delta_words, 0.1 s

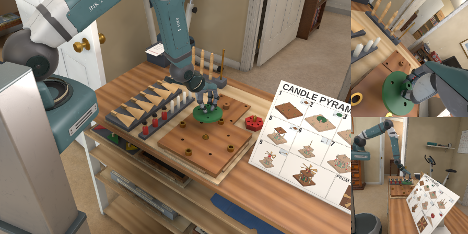R 113 723 941, 12 99 -9, 72 -3 69, 12, tips 16 33 124, 25 62 126, 6 57 125. Base. Camera 843, 0 63 78, 100 1 0

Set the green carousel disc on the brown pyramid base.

R left 5 down 17 near 48 cw 4 close 12t502515496i497488496m501496498 B500500500
